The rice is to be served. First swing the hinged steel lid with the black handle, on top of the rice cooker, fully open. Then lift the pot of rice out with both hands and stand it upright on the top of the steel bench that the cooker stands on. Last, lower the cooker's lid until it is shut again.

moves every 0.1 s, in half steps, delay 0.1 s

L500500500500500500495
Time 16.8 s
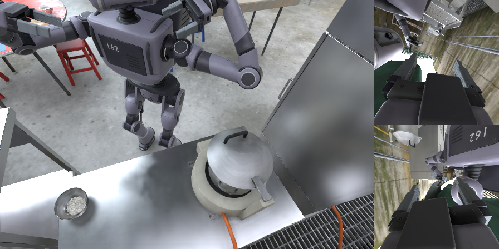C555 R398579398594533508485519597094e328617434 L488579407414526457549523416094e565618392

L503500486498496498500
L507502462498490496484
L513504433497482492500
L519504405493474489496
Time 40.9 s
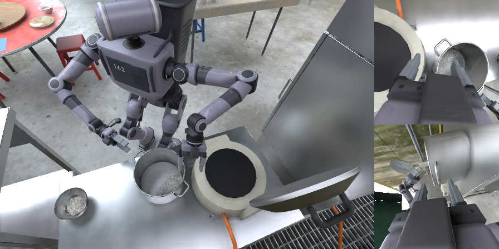C555 R430706360583508444494600504053e333676437 L513684323491585448401485492079e568626405

R457472533 L552408470483470513500
R462474527 L553404466483470511500
R472480522 L549406464483468507500
R479486514 L547410463484468505500
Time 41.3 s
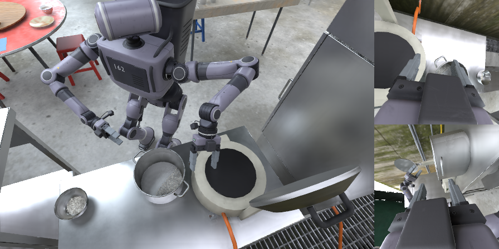C555 R421701367583508444493600504058e326670444 L524664316497577436407474473079e568621410

R489494507 L545412461484466501500
R498498502500498500503 L545412459484466499500
L541416459484466497500
L541414459484466497500
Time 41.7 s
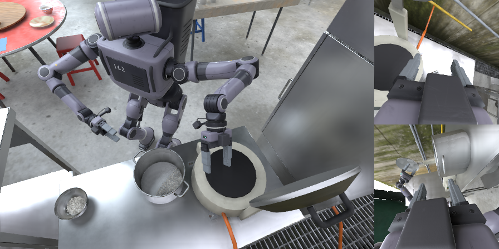C555 R419699369583508445493600504058e325668445 L534645308513569429416469455079e566619405

L539416459486466495500
L535416458486466493500
L531420458487466491500
L529422458487466491500
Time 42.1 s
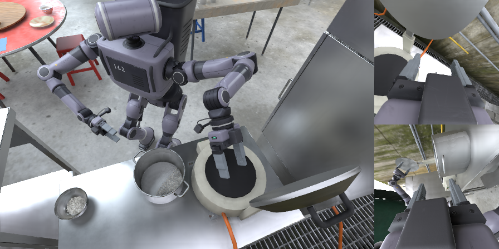C555 R420699369583508445493600504061e325668444 L542628299534561429429467438079e556606400

L529424458487466491500
L529426460489468489500
L527428460489468487500
L523436464489470489500e434482449
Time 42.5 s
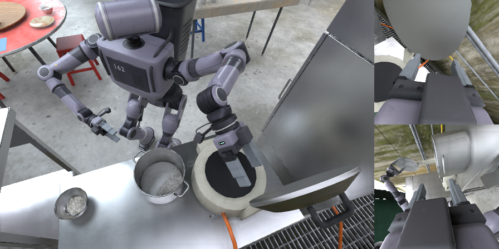C555 R420699369583508445493600504061e325668444 L548612290555552435444466425079e540595391

L518448471491476491500e451500452
R500500500 L513466481494482494500e467508461
L509480491e482506479
hold
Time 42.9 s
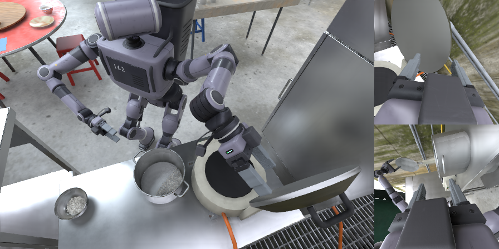C555 R420699369583508445493600504061e325668444 L551602284568546443455465418079e532596383

hold
hold
L515510489
L530518476
